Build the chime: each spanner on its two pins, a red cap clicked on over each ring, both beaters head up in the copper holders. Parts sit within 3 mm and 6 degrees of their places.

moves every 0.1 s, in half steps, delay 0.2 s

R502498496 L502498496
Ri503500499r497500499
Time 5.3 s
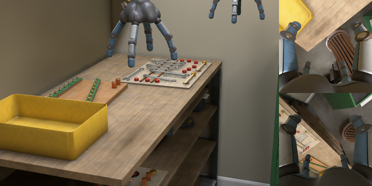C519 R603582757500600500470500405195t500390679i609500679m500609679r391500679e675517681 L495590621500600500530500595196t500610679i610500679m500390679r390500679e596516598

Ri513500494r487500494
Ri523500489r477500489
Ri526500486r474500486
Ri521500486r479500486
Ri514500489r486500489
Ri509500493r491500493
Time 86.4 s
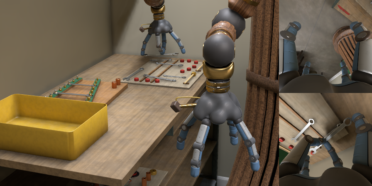C519 R529646865510599497534500594000t500490674i615500677m500506672r384500677e517550766 L541637527500600500421500561196t500610679i610500679m500390679r390500679e568568627

R461476436
R450480417
R445480409498500502500
R445482407e467526412
R447484409e471522412
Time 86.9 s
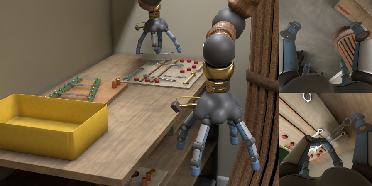C519 R520642852509600498534499594000t500490674i615500677m500506672r384500677e509557751 L541637527500600500421500561196t500610679i610500679m500390679r390500679e568568627

R445482409e478520415
R445484407498500502500e484518415
R443486407e486514417
R443486407
R443488405496500502500
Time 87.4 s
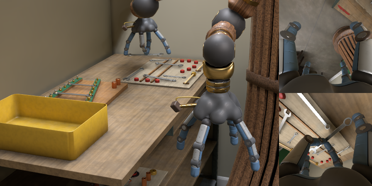C519 R504637827507600498534500594000t500490674i615500677m500506672r384500677e503564724 L541637528500600500421500561196t500610679i610500679m500390679r390500679e568568627

R443492405
R443492407
R443494407498500502500e496500424
R443496405e496496426
R441496405498500502500e500494428
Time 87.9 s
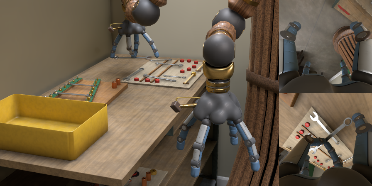C519 R488635801506600497534500594000t500490674i615500677m500506672r384500677e503568701 L541637527500600500421500561196t500610679i610500679m500390679r390500679e568568627

R441498407e500490432
R443500407496500502500
R443500407
R443498407498500502500
R445500407
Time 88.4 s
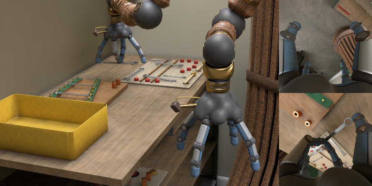C519 R471634775504600497534501594000t500490674i615500677m500506672r384500677e504566680 L541637527500600500421500561196t500610679i610500679m500390679r390500679e568568627

R445500407500500502500
R445502407
R443502407498498502500e499476446
R443504409
R443504407500500502500
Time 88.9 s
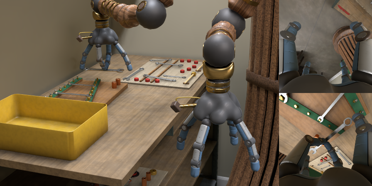C519 R455635750503600497534502594000t500490674i615500677m500506672r384500677e507563662 L541637527500600500421500561196t500610679i610500679m500390679r390500679e569568627

R445504407500500504500
R445504407
R445504409
R445504411
R448506417500500504500
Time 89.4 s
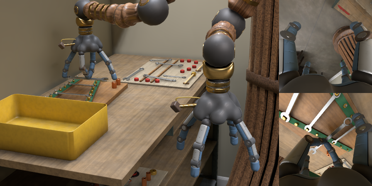C519 R439637724501600496533503594000t500490674i615500677m500506672r384500677e508557650 L541637527500600500421500561196t500610679i610500679m500390679r390500679e569568628

R460508430
R469510446e491484487
R482514467
R493516484
hold
